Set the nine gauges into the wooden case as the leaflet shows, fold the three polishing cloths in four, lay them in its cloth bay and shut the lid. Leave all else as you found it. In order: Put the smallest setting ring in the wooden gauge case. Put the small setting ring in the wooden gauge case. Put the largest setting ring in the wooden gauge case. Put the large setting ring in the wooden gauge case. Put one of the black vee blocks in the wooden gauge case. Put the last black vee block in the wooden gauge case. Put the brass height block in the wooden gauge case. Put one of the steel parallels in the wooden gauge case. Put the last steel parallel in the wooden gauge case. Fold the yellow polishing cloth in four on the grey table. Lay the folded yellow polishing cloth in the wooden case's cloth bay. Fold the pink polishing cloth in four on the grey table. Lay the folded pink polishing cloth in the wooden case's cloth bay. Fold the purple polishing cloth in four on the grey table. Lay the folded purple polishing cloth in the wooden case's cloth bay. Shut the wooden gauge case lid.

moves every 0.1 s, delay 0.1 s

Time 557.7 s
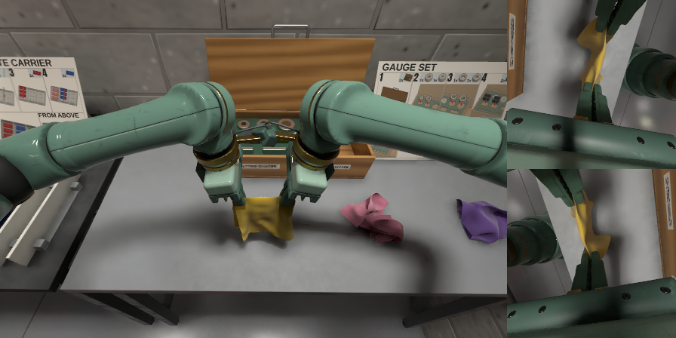C550 R514604312479598500501500600003e595561295 L493605314521598500498500400002e412565299 E500550

hold
hold
L500499499500499500500
hold
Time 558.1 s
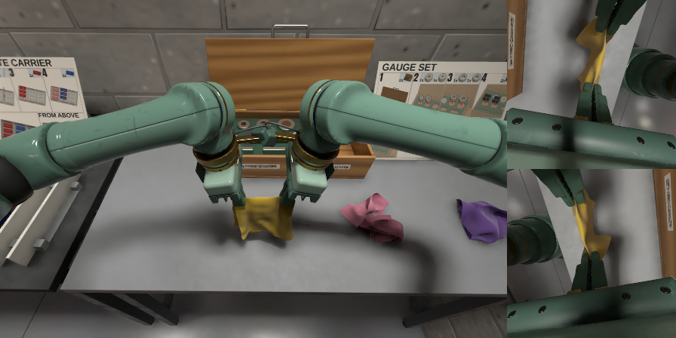C550 R514605312479598500502500600003e595561295 L493605314521598500498500400002e412565299 E500550

hold
L500500500
hold
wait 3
B502497500
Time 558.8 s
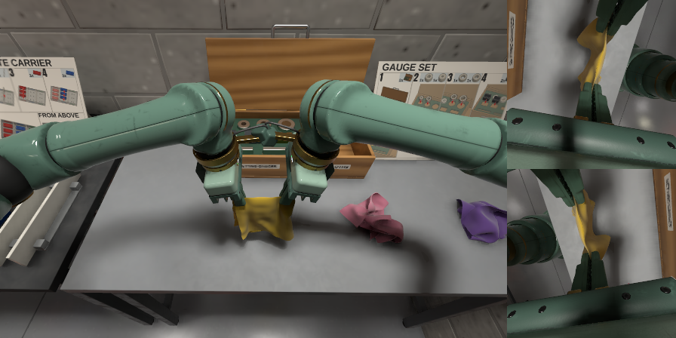C550 R514604312479598500502500600003e595561295 L493605314521598500499500400002e412565298 E500550

B506491500
B510485500
B513479499
B517474499
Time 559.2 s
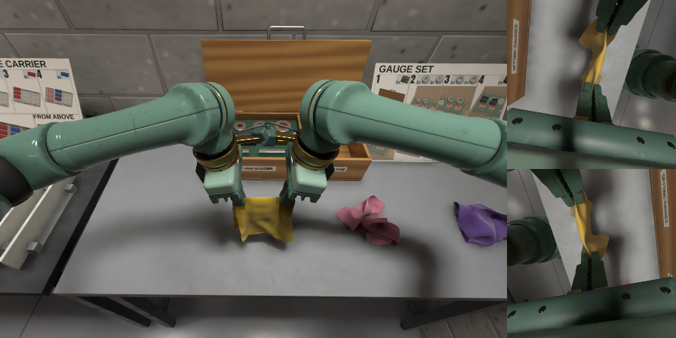C550 R514605312479598500502500600003e596561295 L493605314521598500499500400002e412565298 E500550

B520469499
B523465499
B525462499
B526461499
